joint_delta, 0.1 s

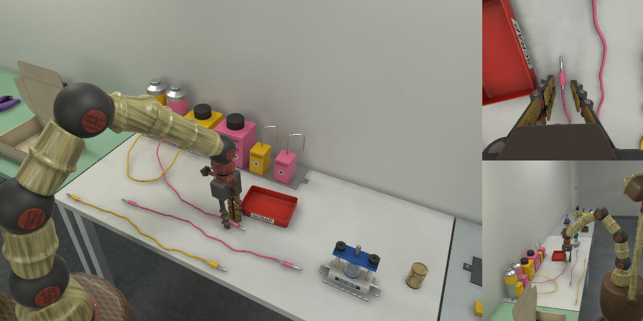R joints 22 10 26 97 -6 45 78, 529 -223 22, 1 -8 -100, -99 10 -1, 32. Torso joints 46. Base. Camera -202 -669 954, 68 38 -63, 48 -88 0

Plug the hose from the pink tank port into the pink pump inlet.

R497504502499493501507468
